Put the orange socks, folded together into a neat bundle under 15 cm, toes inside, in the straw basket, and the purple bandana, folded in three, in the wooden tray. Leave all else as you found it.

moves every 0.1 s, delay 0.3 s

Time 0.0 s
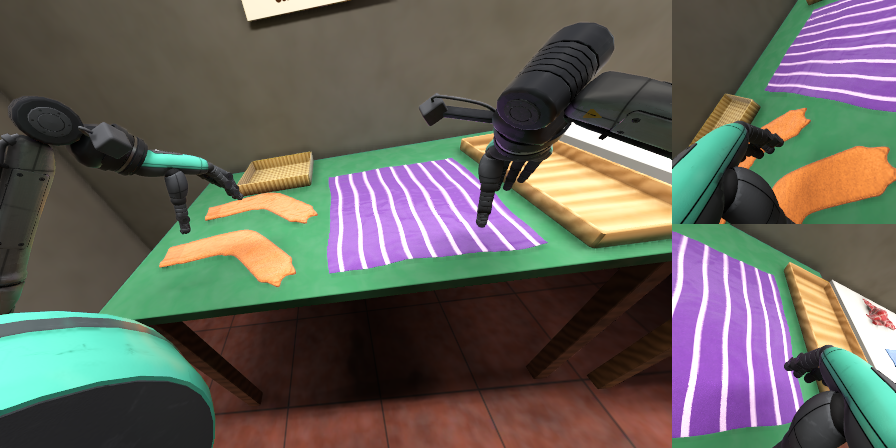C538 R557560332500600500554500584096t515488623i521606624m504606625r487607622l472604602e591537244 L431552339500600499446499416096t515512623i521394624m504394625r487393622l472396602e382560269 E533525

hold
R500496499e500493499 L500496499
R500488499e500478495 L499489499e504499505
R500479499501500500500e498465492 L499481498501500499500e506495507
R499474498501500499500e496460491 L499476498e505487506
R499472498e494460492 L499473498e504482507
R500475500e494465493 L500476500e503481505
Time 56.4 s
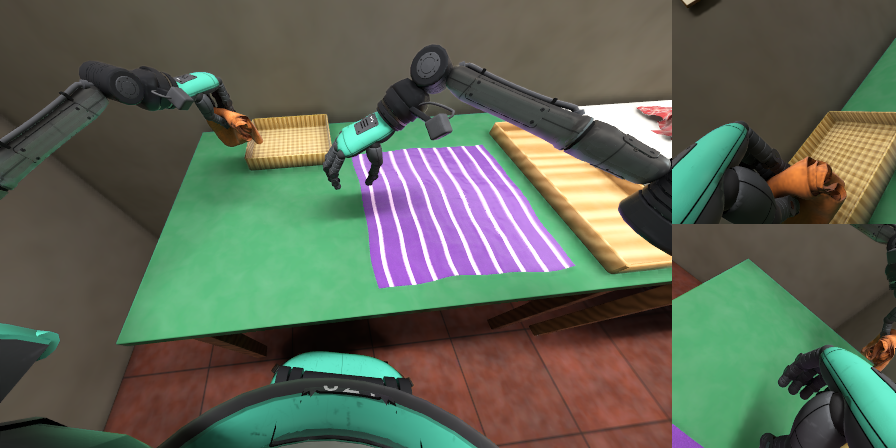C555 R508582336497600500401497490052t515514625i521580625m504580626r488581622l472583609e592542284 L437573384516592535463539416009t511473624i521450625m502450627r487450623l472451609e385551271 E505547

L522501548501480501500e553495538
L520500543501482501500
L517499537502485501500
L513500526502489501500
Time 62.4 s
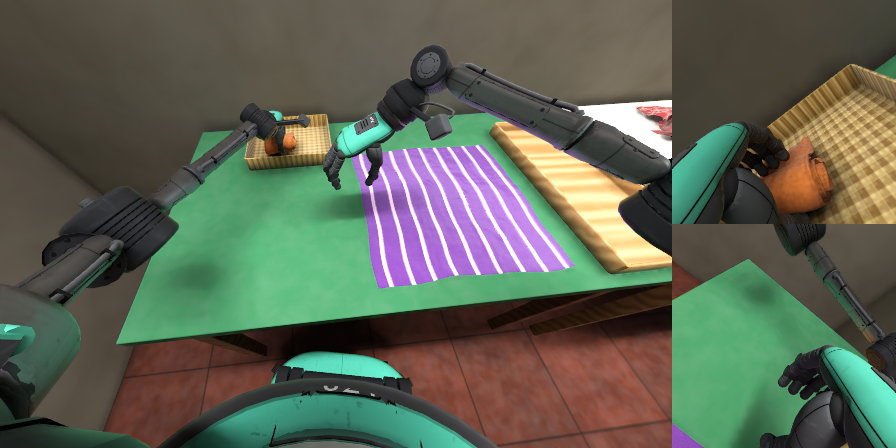C555 R508582336497600500401497490052t515514625i521580625m504580626r488581622l472583609e592542284 L456608410497596529509529405055t515489624i521418625m504419625r488420621l473418609e424564294 E505547

L500487498t500502500i500498500m500498500r500497500l500497500
L500479495
R499500499 L500473492
R496501495500499500500 L497472490499502500500
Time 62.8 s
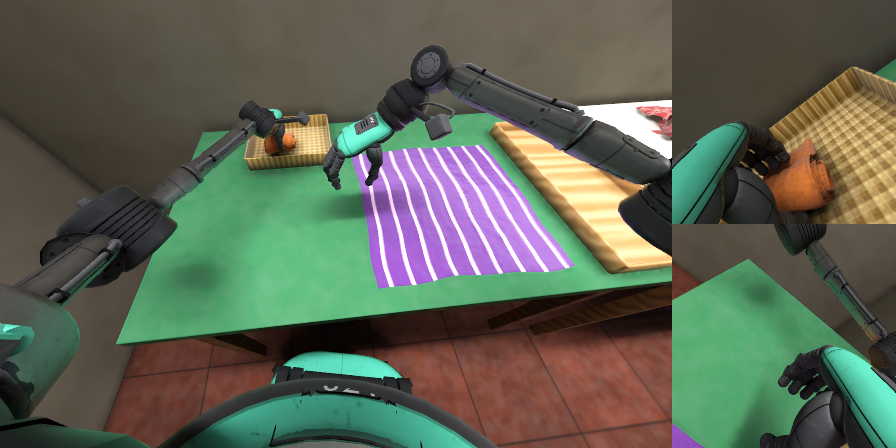C555 R508582336497600500401497490052t515514625i521580625m504580626r488581622l472583609e592542284 L456606410497596529509530405053t515487625i521419625m504419625r488419621l472417609e424564294 E505547

R491502490500497500500t500502500i500497500m500498500r500497500l500498500 L492475488498505501500t500497500i500503500m500503500r500503500l500502500
R484504483500496500500t500506500l500497500 L483483484497509501500t500495500m500501500r500507500l500507500e471492490
R478506477500495500500t500502500i500498500r500498500l500499500 L476491481497513501500t501482498i500509500m500505500
R473507472500494500500t500506499i500497500m500498499l500499500e493501504 L471497479496516502500t500497500i500503500m500503500r500503500l500502500
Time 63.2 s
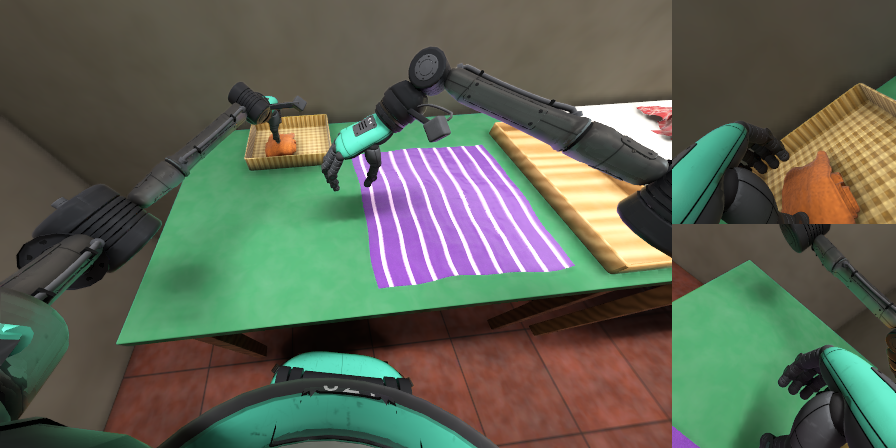C555 R507582335497600500401497489052t515514625i521580625m504580626r488581622l472583609e592542284 L455597407497596529508529405057t515489625i521417625m504418625r488416621l472414609e419562294 E505547

R470507470500493500500t500499500i501500500m500499500 L469500478495518502500t501487498i500508499m500506499
R470507469500492499500i500501500 L468501477495518502500t499506500i500498500m500501500r500499500l500499500
R470508468500492499500i500501500 L467501478495518502500
R469508469500493500500 L467501478495518502500t499508501
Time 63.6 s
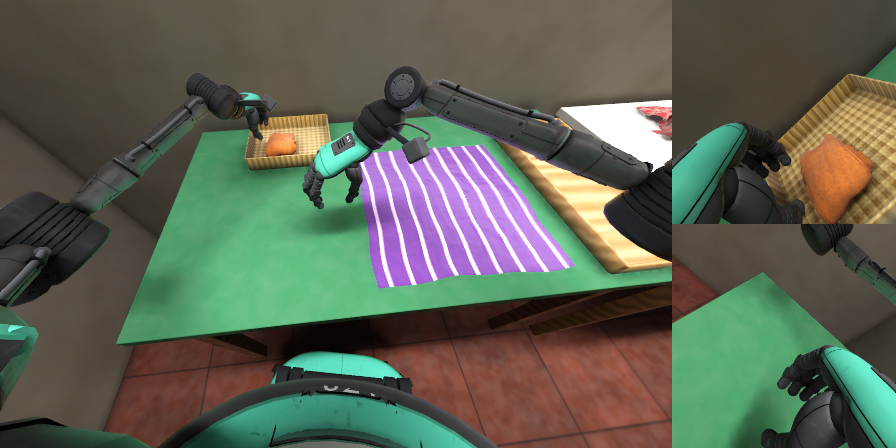C555 R496585324497600500402497480044t515519624i521577625m504578625r488578622l472581609e590543285 L444592398500597524487524404041t516479624i521424625m504422625r488423621l472420610e405559288 E505547

R469508469500493500500 L468501478495518501500
R470508469500493500500e480502507 L468502477495518501500
R470508469500493500500e479501507 L467502478495517502500
R470508468501492500500 L468501478495517502500
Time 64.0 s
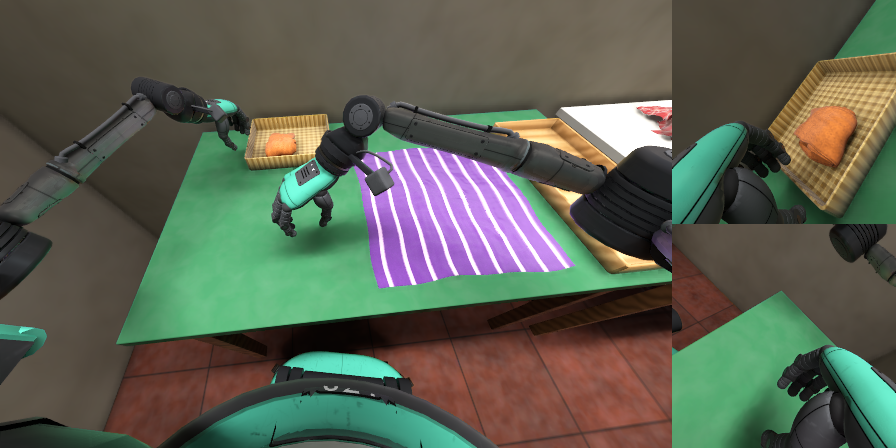C555 R483589311498600499405498469046t515517625i521578625m504577625r488578622l472580609e583545288 L430592388502599517461516410046t515483624i521422625m504423625r488422621l472420609e393555279 E505547

R470508468500493500500 L468501478495518502500
R470507469500493500500 L468501477496518502500
R470507470500493500500 L470502478495518502500
R473507472500493500500 L472501480495516502500
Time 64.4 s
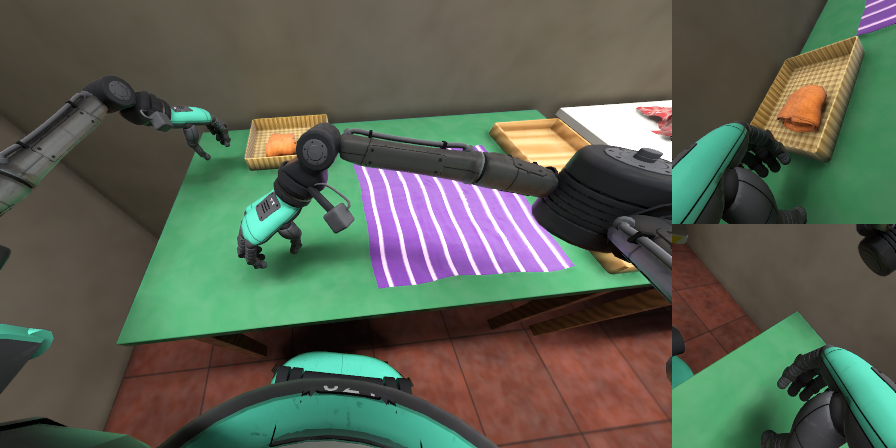C555 R469592297499600500409499458046t515516625i521578625m504577625r488578622l472580609e573547291 L417593378503600509438509422047t515484624i521422625m504423625r488422621l472420609e387552274 E505547

R477506476500494500500 L476501483496514502500
R483504482500496500500e483500501 L482501487497510502500
R490503489500498500500e490498501 L490500492498506501500
R496501495 L496499496
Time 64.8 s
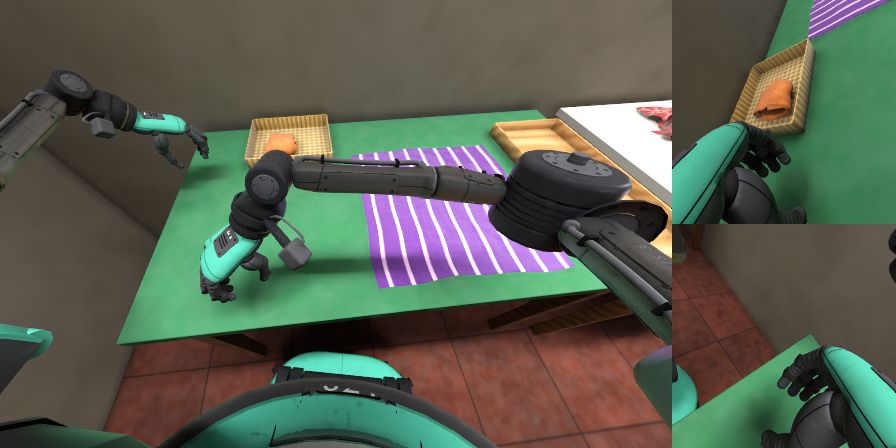C555 R458595286499600499413499450046t515516625i521578625m504577625r488578622l472580609e561549293 L405594370502600503421504438047t515484624i521422625m504423625r488422621l472420609e386551273 E505547

L499500499
hold
hold
B500499499
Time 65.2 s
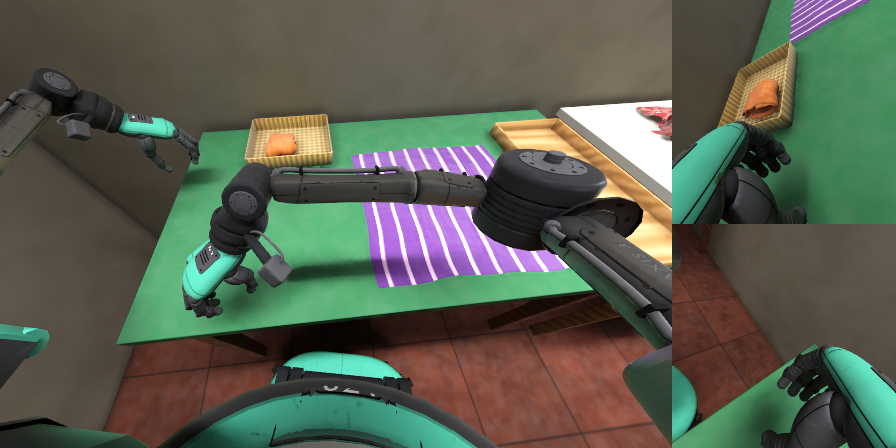C555 R453597281500600499415500447046t515516625i521578625m504577625r488578622l472580609e555549294 L399594366501600501415501447047t515484624i521422625m504423625r488422621l472420609e386550273 E505547

B502494494
B507484484
B512473472
R505499502500500501500 B516462461
B519453452
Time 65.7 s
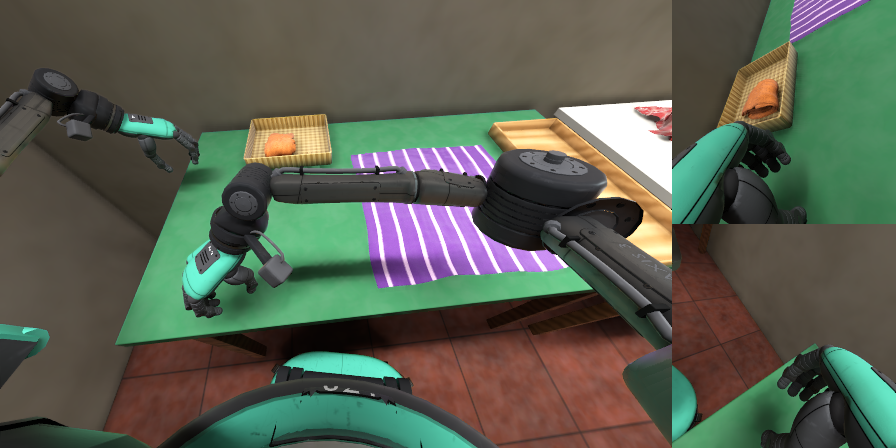C554 R453597281500600500415500447046t515516625i521578625m504577625r488578622l472580609e556549294 L400594366501600501415501447047t515484624i521422625m504423625r488422621l472420609e387550273 E505547

B521447445
B523443440
B523441438
B523441439
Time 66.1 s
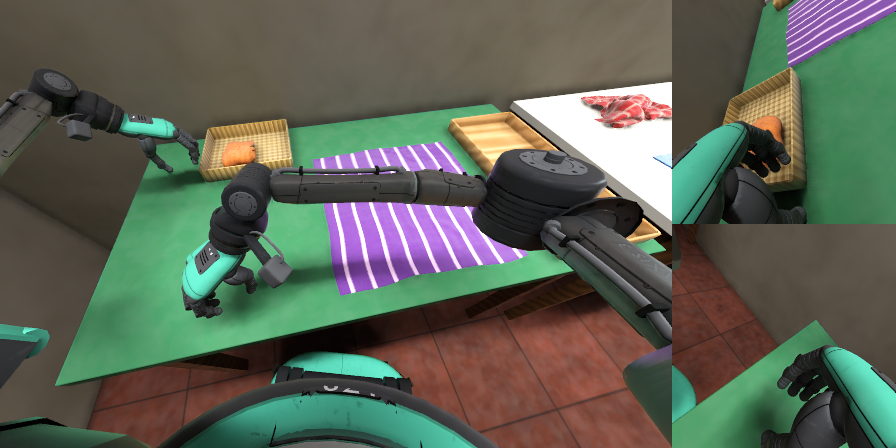C555 R453597281500600500415500447046t515516625i521578625m504577625r488578622l472580609e561549293 L400594366501600501416501447047t515484624i521422625m504423625r488422621l472420609e391550276 E505547

B522444442
B521449446
B518456453
B514465463
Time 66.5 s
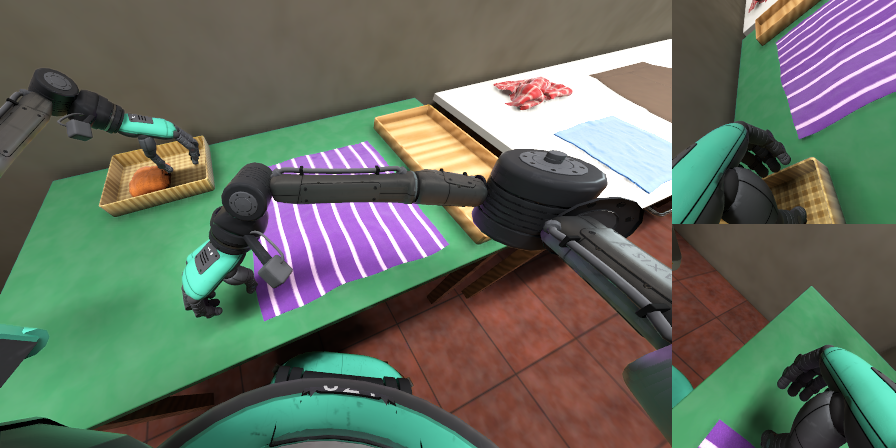C555 R453597280499600500415499447046t515516625i521578625m504577625r488578622l472580609e555549293 L399594365501600500415501447047t515484624i521422625m504423625r488422621l472420609e386550273 E505547

B510475474
B506486485
hold
hold
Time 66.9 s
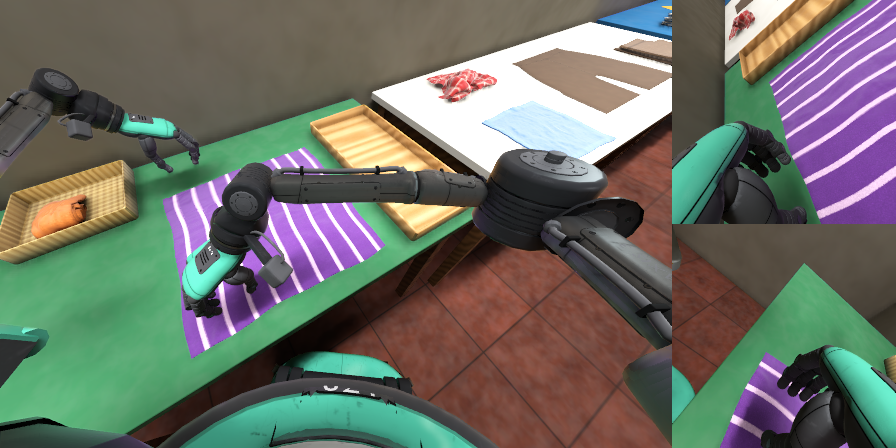C555 R453597280499600499415499447046t515516625i521578625m504577625r488578622l472580609e554549293 L399594365500600500415500447047t515484624i521422625m504423625r488422621l472420609e385550272 E505547

hold
hold
hold
hold
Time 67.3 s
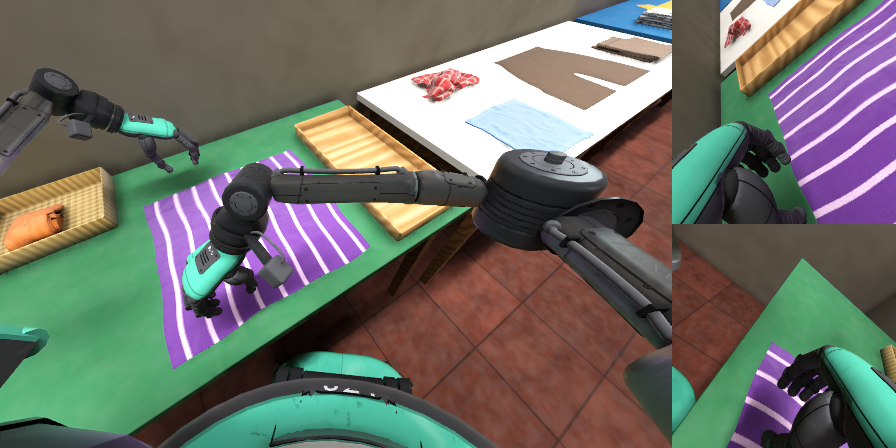C555 R453597281499600500415499447046t515516625i521578625m504577625r488578622l472580609e555549293 L399594366500600500415500447047t515484624i521422625m504423625r488422621l472420609e385550273 E505547

hold
hold
R499503501 L501504500
R500508502 L503510500
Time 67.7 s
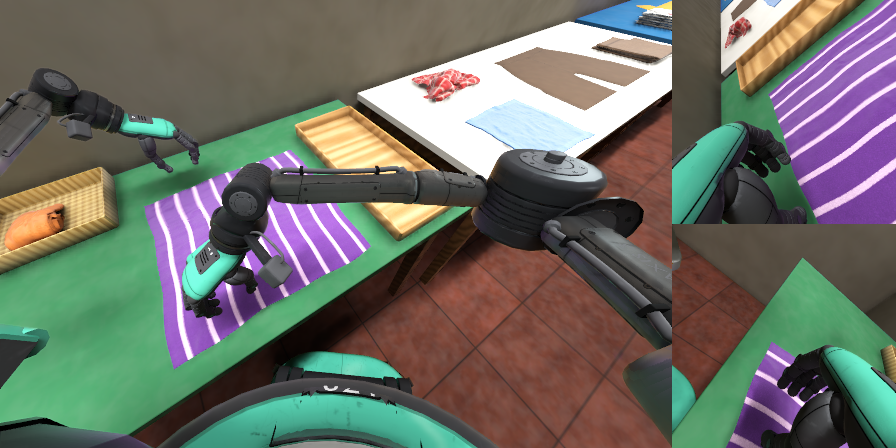C555 R453597281499600500415499447046t515516625i521578625m504577625r488578622l472580609e555549293 L399594366501600500416501447047t515484624i521422625m504423625r488422621l472420609e385550273 E505547

R499515503 L504519500
R498521505500501500500 L506527500500501500500
R498525506 L507532500
R498526505 L506532501500501500500
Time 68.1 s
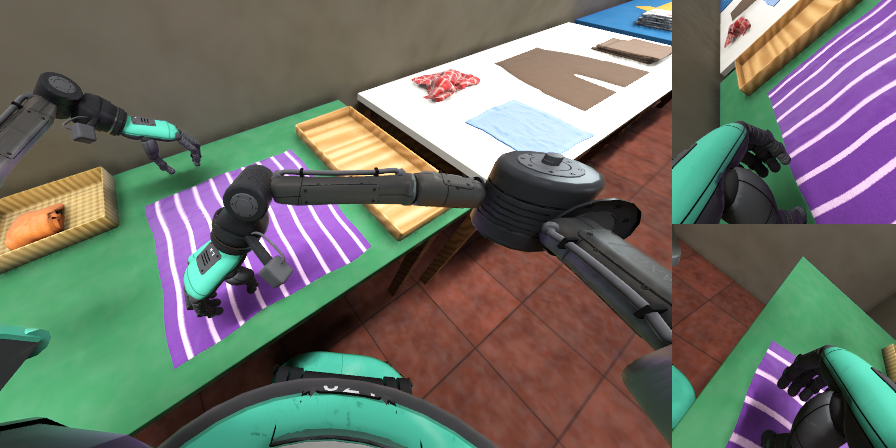C555 R453598281500600500415499447046t515516625i521578625m504577625r488578622l472580609e555550293 L400596366501600500415501447047t515484624i521422625m504423625r488422621l472420609e386551273 E505547

R499523503 L505526501
R499517502t500503500i500497500m500497500r500497500l500498500 L504519500t500496500i500502500m500503500r500502500l500502500
R499510501t500505500i500495500m500495500r500495500l500496500 L502511500t500494500i500505500m500505500r500505500l500504500
R500504500t500505500m500495500 L501505500
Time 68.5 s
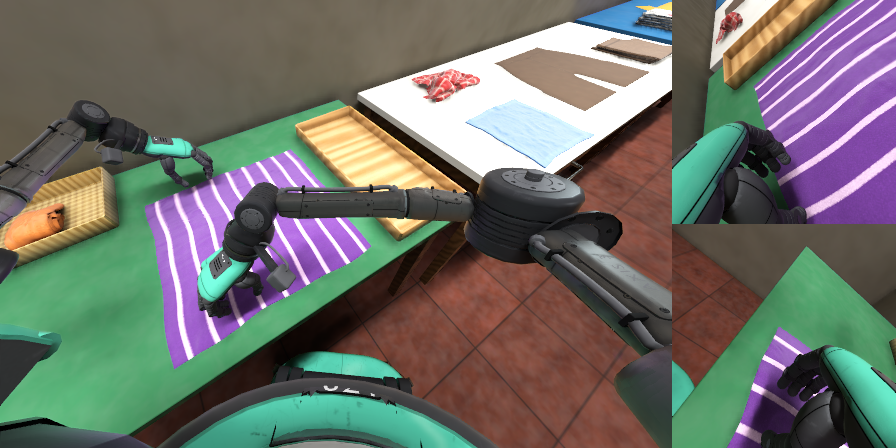C555 R452609283500600499415500447046t515516625i521578625m504577625r488578622l472580609e554555292 L402609366501600500415501448047t515484624i521422625m504423625r488422621l472420609e388555274 E505547

R500503499t500505500i500495500m500495500r500495500l500496500 Lt500495500i500504500m500505500r500505500l500504500
Rt500505500i500495500m500495500r500495500l500496500 Lt501495500i500504500m500505500r500504500l500504500
Ri500495500m500495500r500495500l500496500 Li500504500m500505500r500504500l500504500
Rt500506500i500495500m500495500r500495500l500496500 Lt501495500i500504500m500505500r500504500l500504500
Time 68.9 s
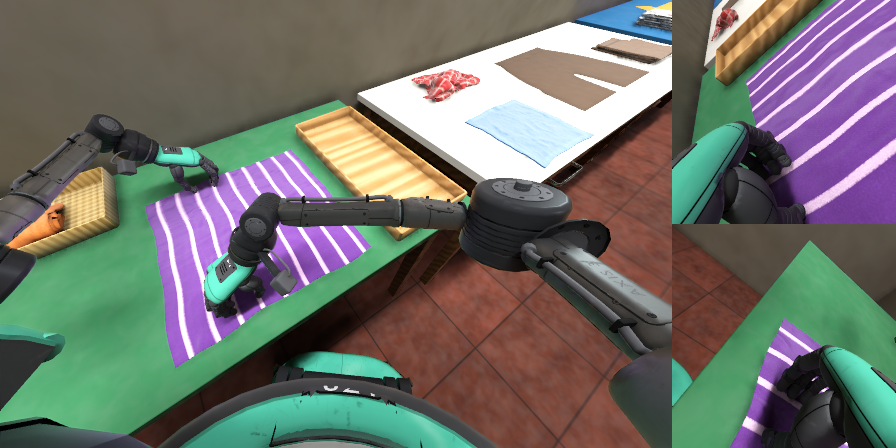C554 R451614284500600500415500448040t515519625i521573625m504573625r488574622l472577609e553557291 L403614366501600500415501448039t514480624i521426625m504427625r488426621l472423609e390557275 E505547

Rt500506500i500495500m500495500r500495500l500495500 Lt500495500i500504500m500505500r500504500l500505500
Rt500507500i500495500m500494500r500495500l500495500 L500503501t500495500i500504500m500505500r500504500l500505500
Rt501508500i500495500m500494500r500495500l500495500 Lt500494500i500504500m500505500r500504500l500505500
R499503500t501508499i500495500m500494500r500495500l500494500 Lt500494500i500504500m500505500r500504500l500506500
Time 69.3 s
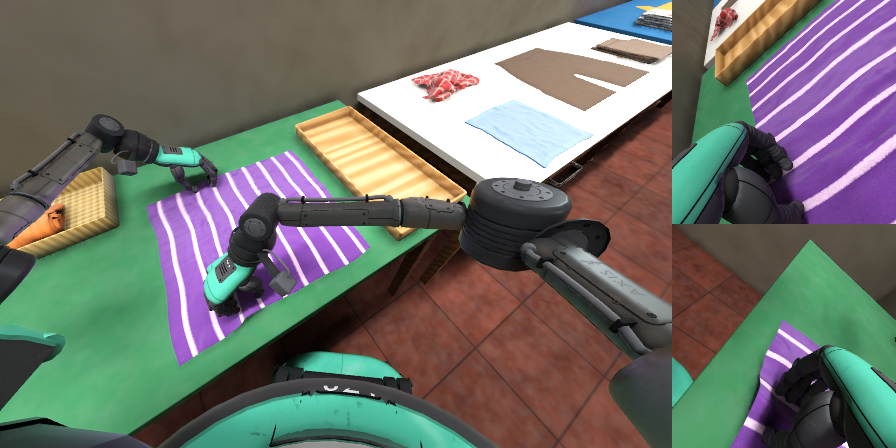C554 R451614284500600500415500448033t515520625i521568625m504568626r488569622l472572609e553557291 L403614366501600500415501448031t515478625i521431625m504433625r488431621l472428609e390557275 E505547

Rt501509499i500495500m500494500r500495500l500494500 Lt500494499i500504500m500505500r500504500l500506500
R499503499t501508499i500495500m500494499r500495500l500494500 Lt500493499i500504500m500505500r500504500l500506500
Ri500495500m500494500r500495500l501494500 L501503500i500504500m500505500r500504500l500506500
Rt500505500i500495500m500495500r500495500l501494500 Li500504500m500505500r500504500l500506500
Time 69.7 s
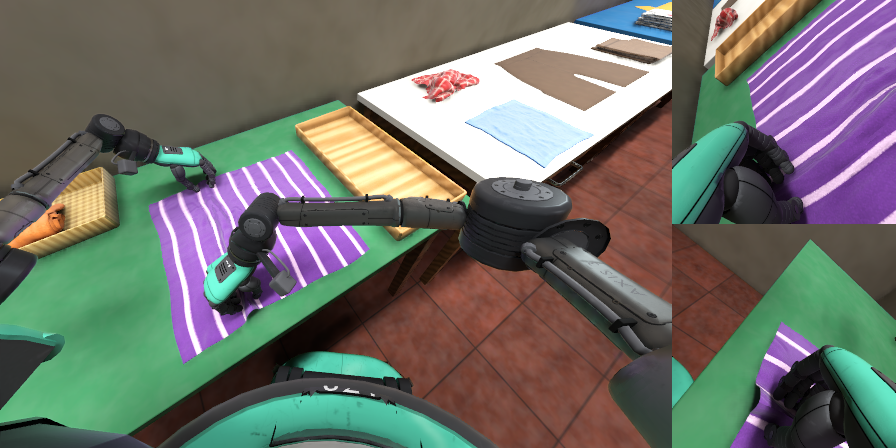C554 R451613284500600500415500448022t514525625i521562625m504561626r488562622l472566609e552557291 L403614366501600500415501448022t515474625i521435625m504439625r488436621l472434610e390557275 E505547

R499502499t500505500i500495500m500495500r500495500l500494500 L501502501t501495500i500504500m500505500r500504500l500506500
R498502499t500505500i500495500m500495500r500495500l500494500 L501502501i500504500m500505500r500504500l500506500
R498502499t500506500i500494500m500494500r500495500l500494500 L502502502t500496500i500505500m500505500r500504500l500506500
R498502498t500507500i500494499r500495500l500494500 L502502502t500495500i500505500m500505500r500504500l501506500
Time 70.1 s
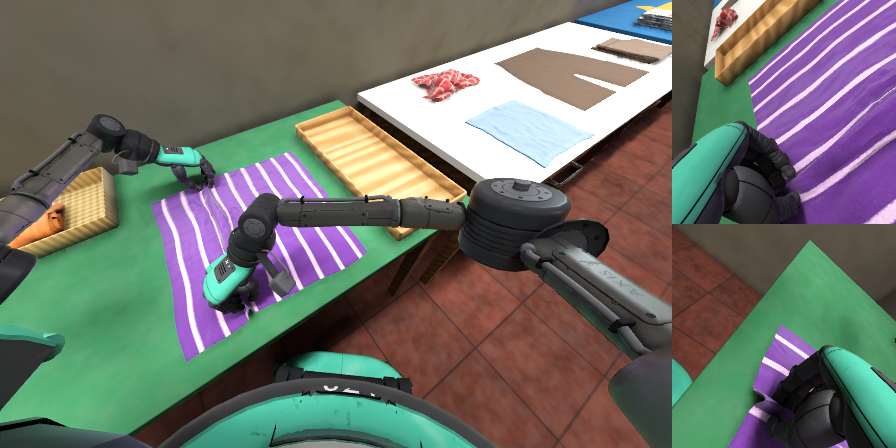C554 R451613284500600500415500448009t515531624i521556626m504554625r488556622l473558610e553557291 L404614366501600500415501448011t514469624i521440625m504445625r488440621l472442610e390557275 E505547

R498502498t501510497m500497498r500495500 L502502501t500494500i500505500m500504500r500505500
R498502499t503528489i498486494m501492496 L502502501t500493500i500505500r500505500
R498500499t506542478i497478489m502488493 L501500501t500497499i500505499r500505500
R499497500t507545475i498475487m502486493e500495502 L501497501t500495499m500501499r500505500
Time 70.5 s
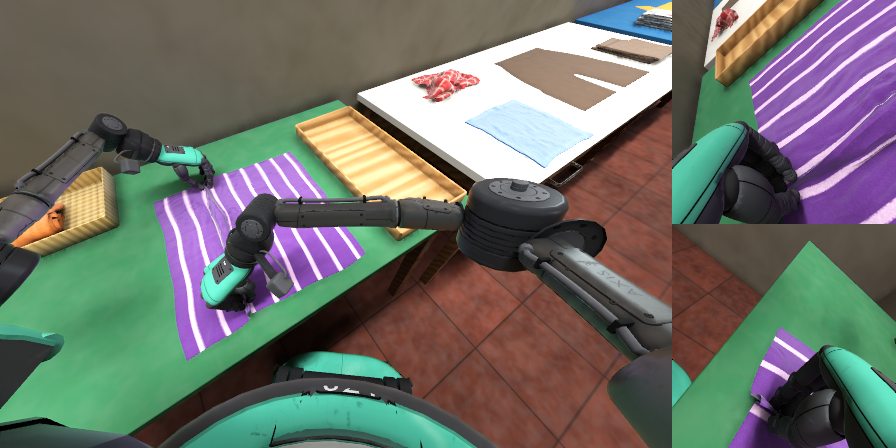C554 R450613283500600500415500448002t514533626i521550626m504549626r488550622l472551610e552557291 L405614367501600500415501448003t515466625i521446625m504451625r488445621l472449610e390558275 E505547

R501490502m502487493 L499490499t502479493i499509496m500506497
R503483503 L497483496t504465484i498516493m501510495
R504479504500501500500 L496478495t506456474i497522488m501514492
R505478504 L496478494
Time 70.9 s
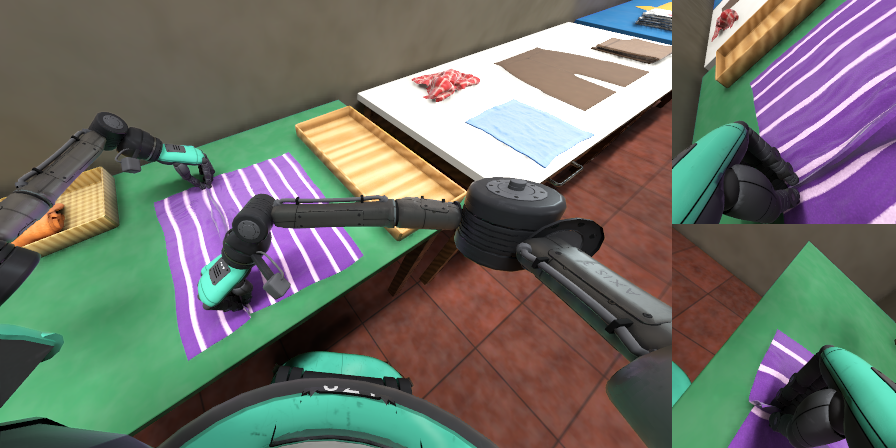C555 R449613283500600500415500447000t514536625i520550626m503547625r488547622l472549610e551557291 L406614367501600500415501448000t514464625i521450625m504451626r488451622l473451610e390557275 E505547

R504483504 L497483496t506459475
R502490502 L498490498
R501495501 L499495499t506461476
hold
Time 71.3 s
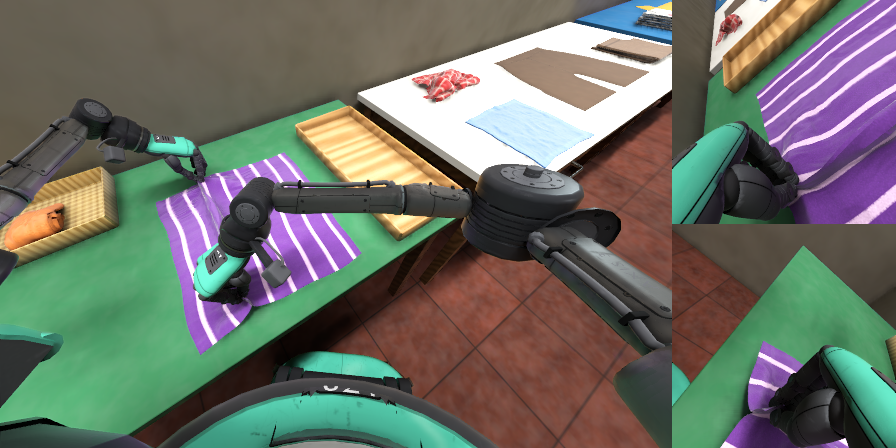C555 R451604285500600500414500448000t514538624i521550625m504547625r488547622l472549610e553553293 L404605365501600501415501448000t515458624i522449626m505452626r488453622l473451610e387555273 E505547

Lt506461476i496524487
L500499500
hold
L500500500
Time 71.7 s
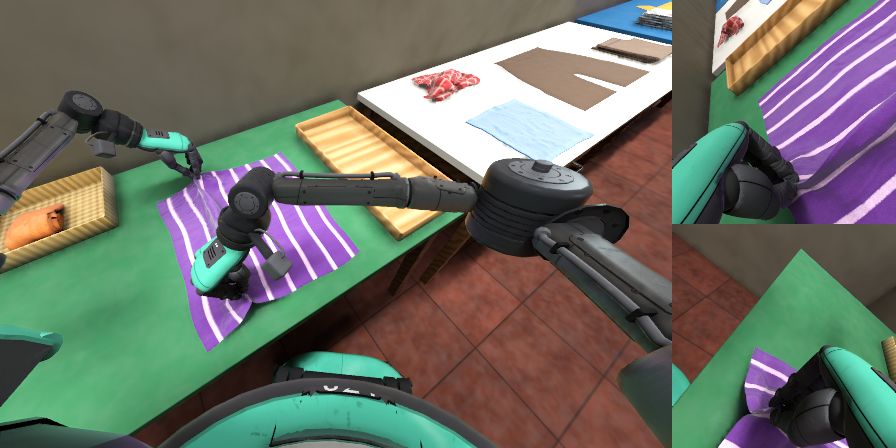C555 R452602285500600500414500448000t514538624i521550625m504547625r488547622l472549610e554552293 L403603365501600500415501448000t515458624i522449626m505452626r488453622l473451610e387554272 E505547

hold
R499500501
L500500500
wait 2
R501494500 L501494501
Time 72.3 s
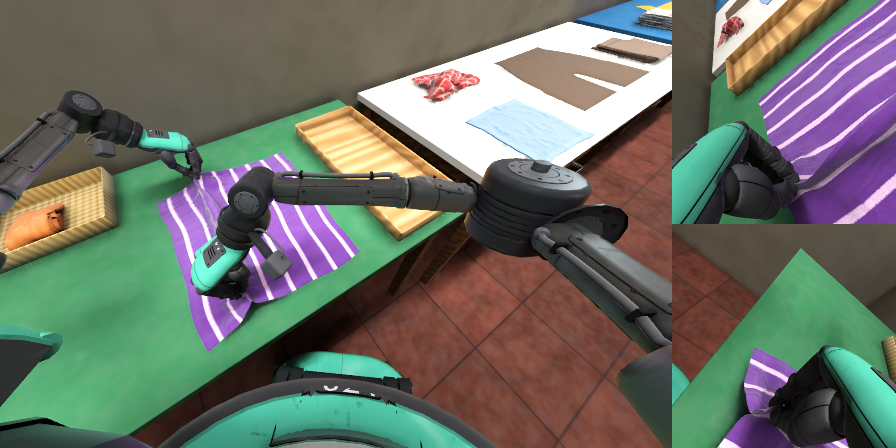C555 R451602285500600500414500448000t514538624i521550625m504547625r488547622l472549610e554552293 L403603365501600500415501448000t515458624i522449626m505452626r488453622l473451610e387554272 E505547

R503487501 L501487501501499500500
R504477504 L502477502502498500500e494490497
R505467505500501500500 L503467503502496500500
R506458506500502500500e506479505 L503457504502495500500
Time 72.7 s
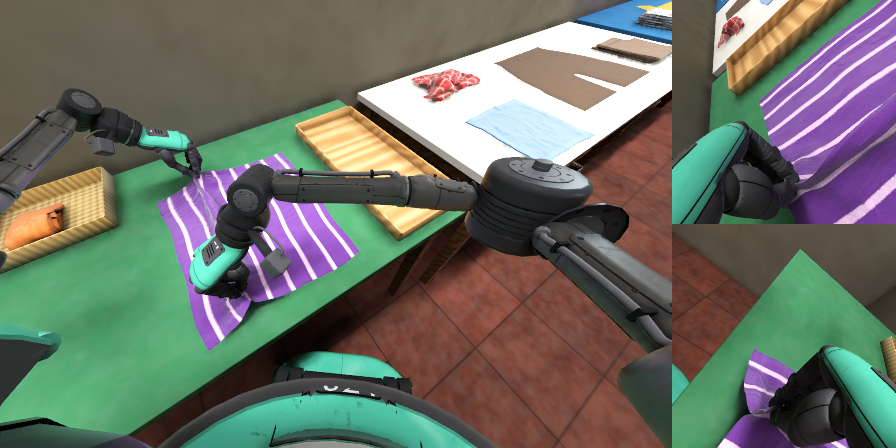C555 R452601285500600500414500448000t514538624i521550625m504547625r488547622l472549610e554551293 L403602365501600500415501448000t515458624i522449626m505452626r488453622l473451610e387553272 E505547

R507453507e506476505 L503452505502495500500
R508450509500501500500e505476504 L503450505502495500500
R508450509500502500500e504477503 L504450505502495500500
R508451509e503477502 L505450505503494499500
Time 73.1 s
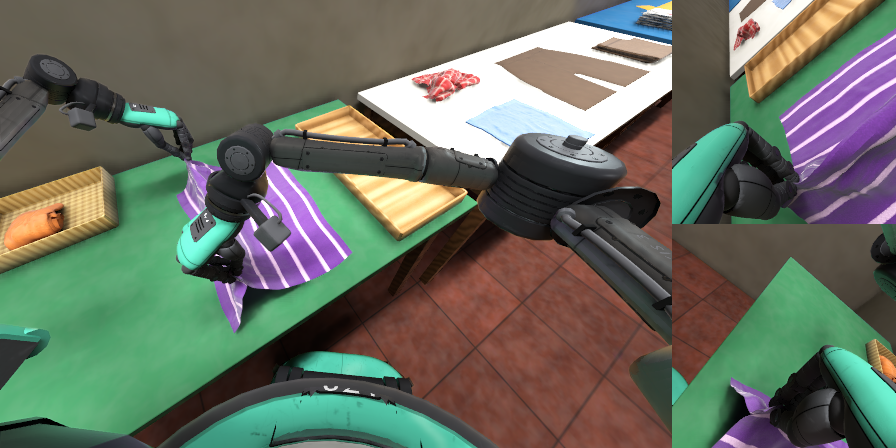C555 R454585288499600500414499450000t514538624i521550625m504547625r488547622l472549610e556545294 L404585367501600504418503443000t515457624i522449626m505452625r488453622l473451610e384549271 E505547

R508451509500502500500e502478501 L505451505503494499500
R509451509e502478500 L504451505503494500500
R509452510499501500500e500477500 L505451506503494500500
R509452511499501500500 L505452506502495500500
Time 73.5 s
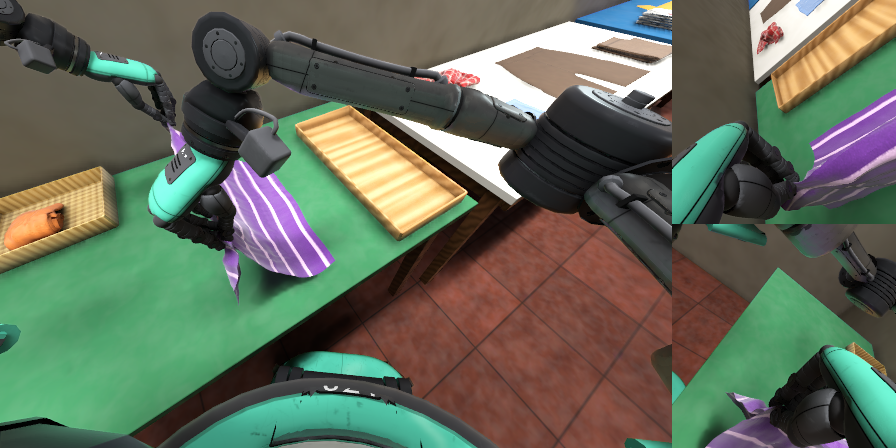C555 R457566291499600500413499451000t514538624i521550625m504547625r488547622l472549610e558535296 L406566369501600507423505437000t515457623i522449626m505452626r488453622l473451610e384543273 E505547

R509453511500502500500 L504453506502495500500
R509457509 L504457506503495501500
R507464507500501499500 L504464505502495501500
R505474505 L503474503501496500500
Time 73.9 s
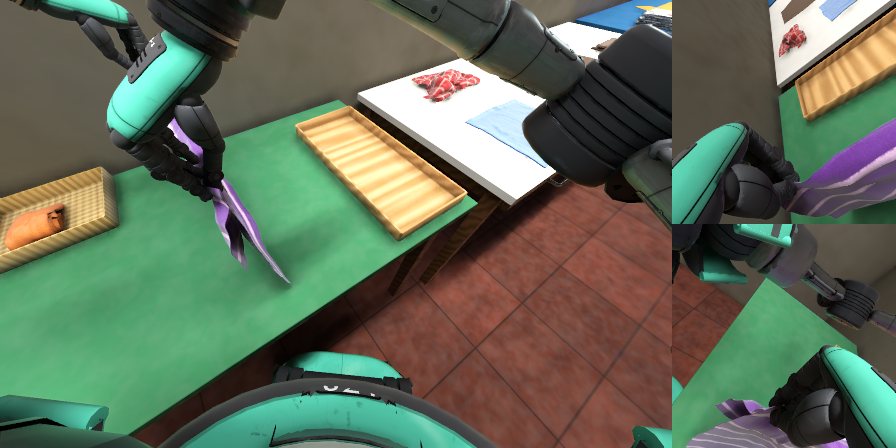C555 R461544296499600499412499453000t514538624i521550625m504547625r488547622l472549610e558525296 L408545372500599511428507431000t515457623i522449626m505452626r488453622l473451610e386537278 E505547

R503484503500501500500 L501484502501498500500
R501493502 L501493501
hold
hold
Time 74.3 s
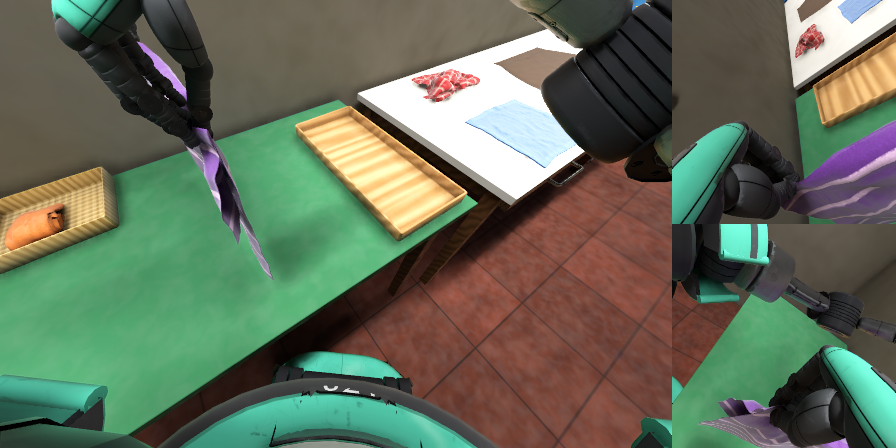C555 R465528299499600500411499455000t514538624i521550625m504547626r488547622l472549610e557518295 L409529374499599513434509426000t515456623i522449626m505453625r488453622l473451610e390531283 E505547

R500500499
hold
B501498500
B505494499
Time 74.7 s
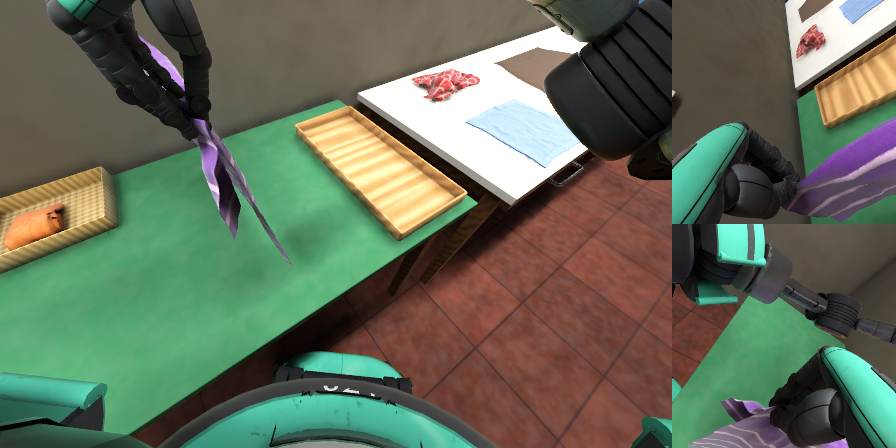C555 R465527300499600499410499455000t514538624i521550625m504547626r488547622l472549610e557517295 L410528374498599514434509426000t515456623i522449626m505453625r488453622l473451610e391530284 E505547

B511488498
B517481496
R504500503 B522475495
B527470495
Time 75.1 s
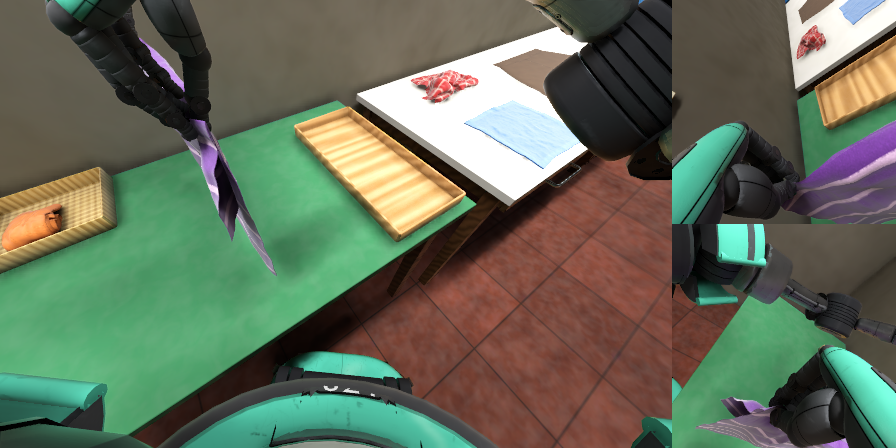C554 R465527300500600500410499455000t514538624i521550625m504547626r488547622l472549610e557517295 L410528374499599514434510426000t515457623i522449626m505453625r488453622l473451610e391530284 E505547

B530465494
B533462493
B535459493
B537458493
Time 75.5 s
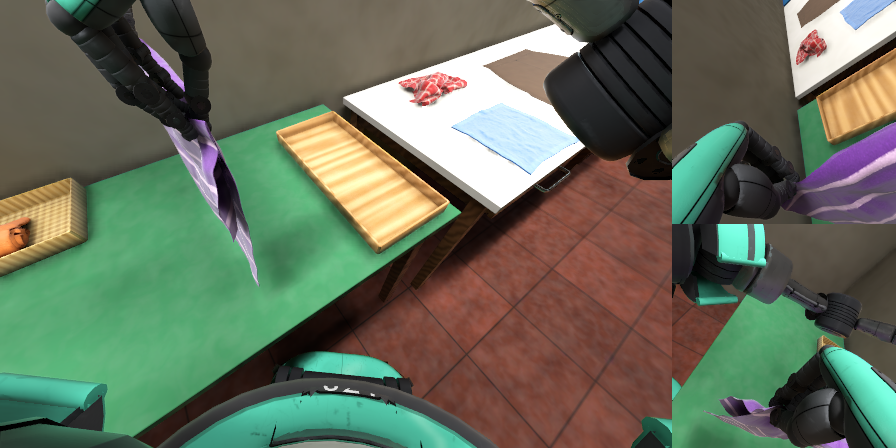C554 R465527300499600500410499455000t514538624i521550625m504547625r488547622l472549610e557517295 L410528374499599514434509426000t515457623i522449626m505453625r488453622l473451610e391530284 E505547

B537457492
B537458492
B535459493
B533462493
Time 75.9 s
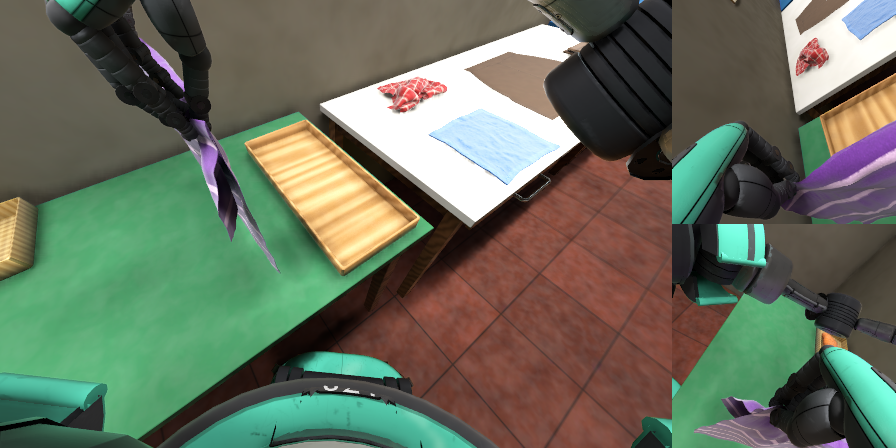C555 R465527300499600500410499455000t514538624i521550625m504547625r488547622l472549610e554517293 L410528374498599514434509426000t515457623i522449626m505452625r488453622l473451610e388530282 E505547

B530465493
B527470494
B522475496
B517481497
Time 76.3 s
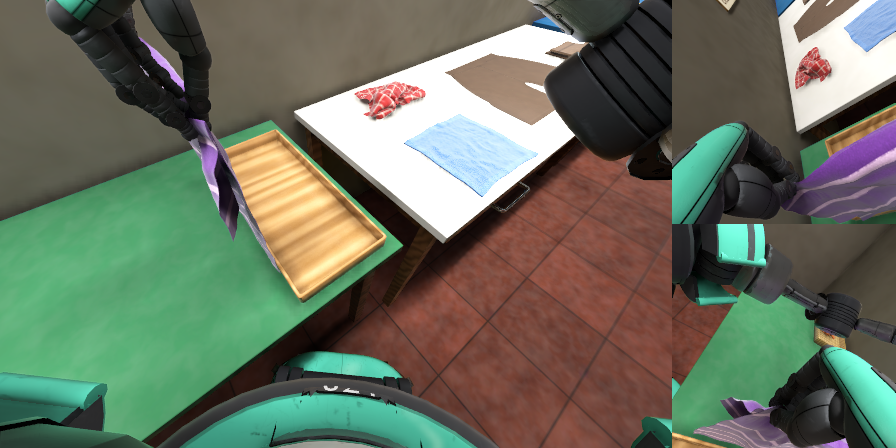C555 R465527299499600499410499455000t514539624i521550625m504547625r488547622l472549610e556517295 L410528374498599514434509426000t515457623i522449626m505452625r488453622l473451610e391530284 E505547

B512487498
B506493499
hold
hold
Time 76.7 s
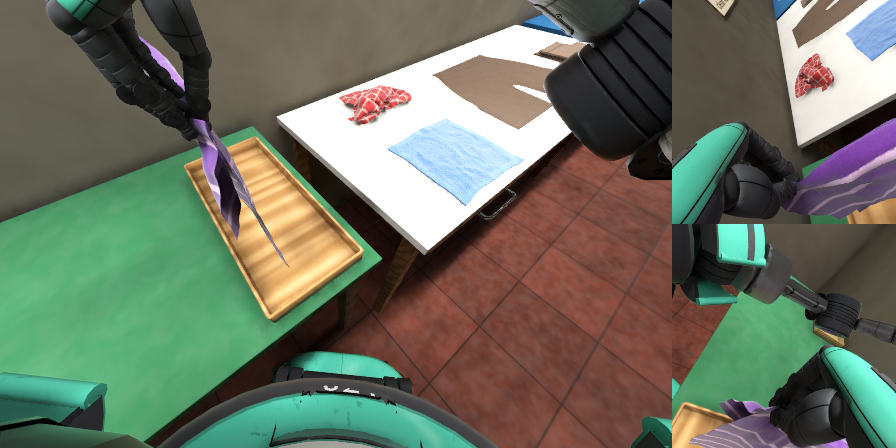C555 R465527299499600499410499455000t514539624i521550625m504547625r488547622l472549610e556517294 L410528374498599513434509426000t515457623i522449626m505452625r488453622l473451610e390530283 E505547

hold
hold
hold
hold
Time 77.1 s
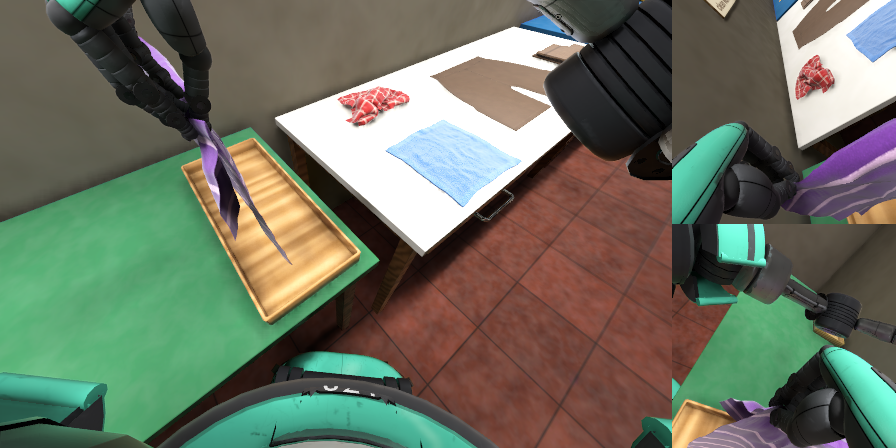C554 R465527300499600500410499455000t514539624i521550625m504547625r488547622l472549610e557517295 L410528374498599514434509426000t515457623i522449626m505452625r488453622l473451610e391530284 E505547

R500500499 L500500499
R499504498 L499503498
R500509498 L499508498
R501517499 L500517499
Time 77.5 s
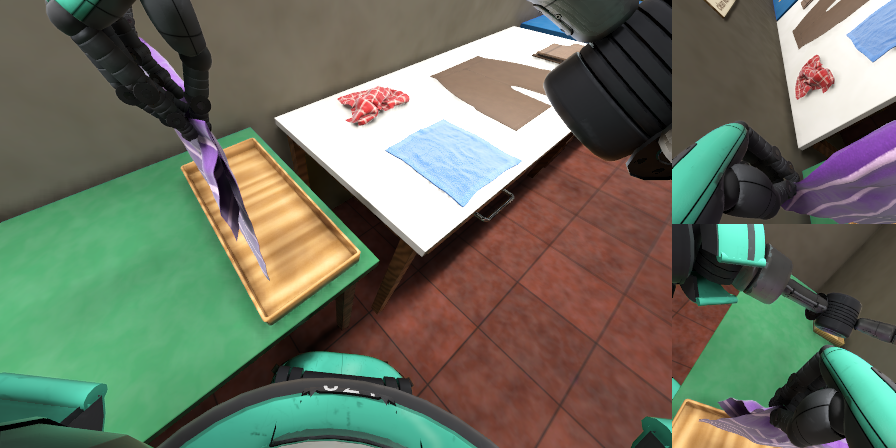C555 R465527299499600499410499455000t514539624i521550625m504547625r488547622l472549610e557517295 L410528374498599514434509426000t515457623i522449626m505452625r488453622l473451610e391530284 E505547

R502524501 L501524500
R505529503 L504529502500499500500
R509531506 L508530506
R514528510 L514528510
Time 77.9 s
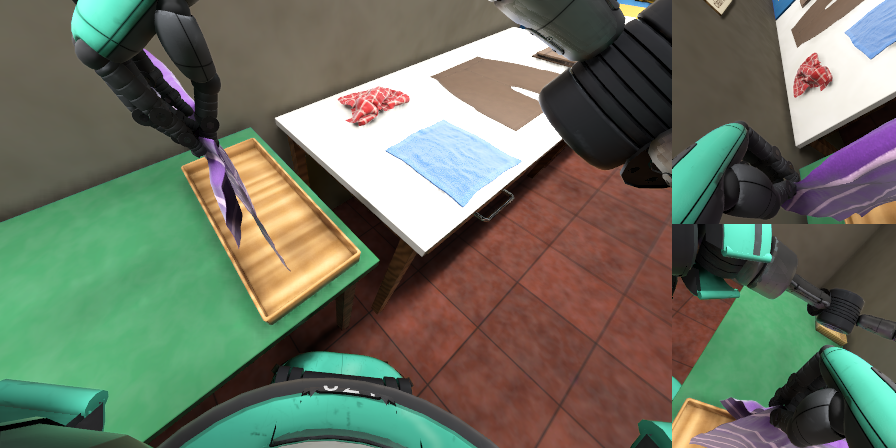C555 R465533299499600500410499455000t514539624i521550625m504547625r488547622l472549610e558520295 L410533374498599514434509426000t515457623i522449626m505452625r488453622l473451610e390532282 E505547

R519525513e519513498 L519525514
R522525516 L522524516
R523524517 L523524517
R522525516 L522526516
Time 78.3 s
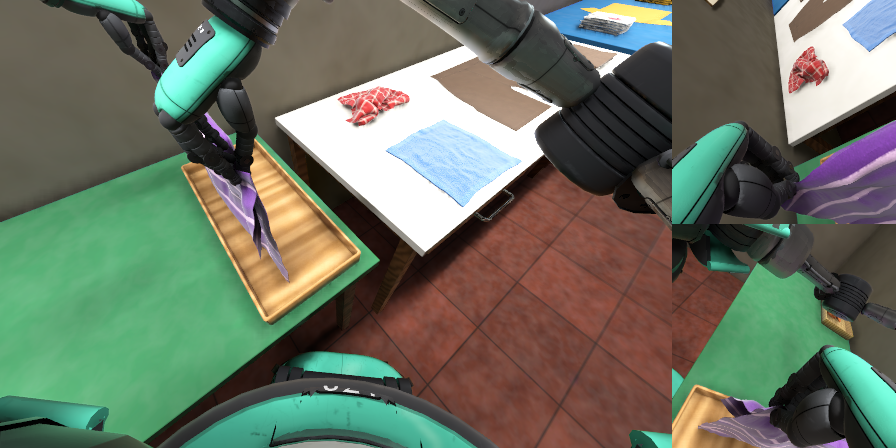C555 R470545303499600500410499455000t514539624i521550625m504547625r488547622l472549610e563528296 L414546377498599514434509425000t515457623i522449626m505452625r488453622l473451610e389538280 E505547

R521526515 L521526516
R520527515 L520527515
R520527515 L520528515
R520527515 L520527515
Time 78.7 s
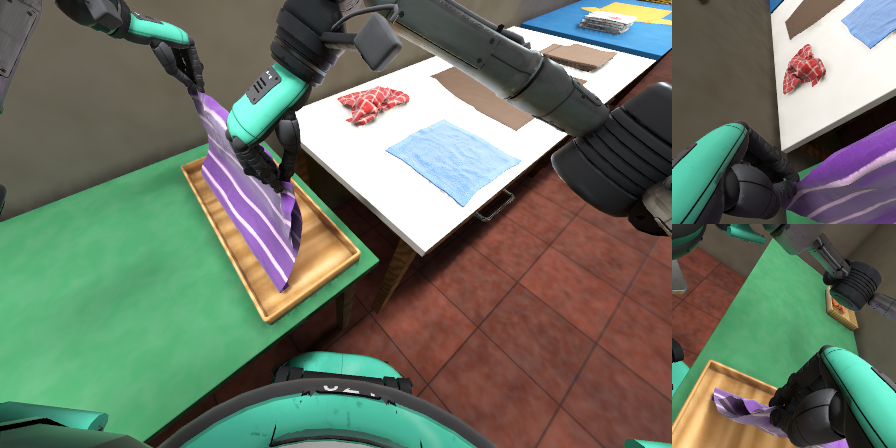C555 R479556310499600499410499456000t514539624i521550625m504547625r488547622l472549610e572534294 L423557384498599513434509425000t515457623i522449626m505452625r488453622l473451610e393542285 E505547

R520527515e513510494 L520526515
R520527514e512508494 L519527514
R517526512 L517526512
R509523506501499499500 L509523506502500500500
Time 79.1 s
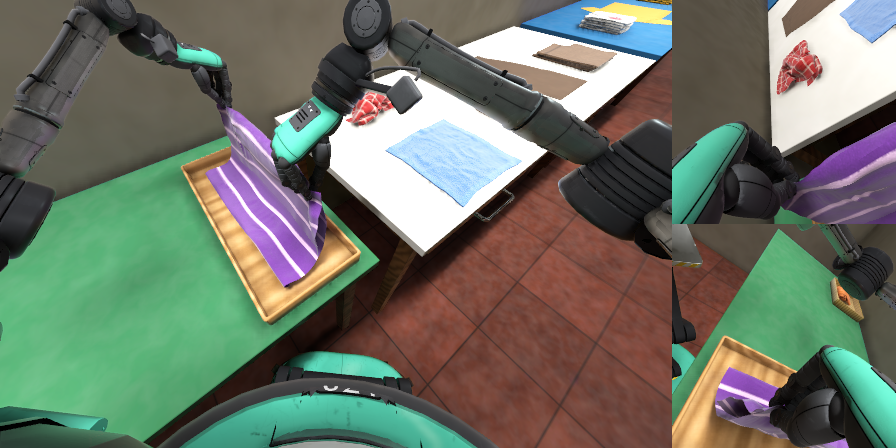C555 R488569316499600499410499455000t514539624i521550625m504547625r488547622l472549610e578541291 L433569391499599513434509425000t515457623i522449626m505452625r488453622l473451610e399546289 E505547

R499520499501500497500 L499520499502500499500
R487515490502500496500 L487515490503500498500e483507486
R478512483503500496500 L478512484503501497500
R474512480503500495500 L474513480504501497500
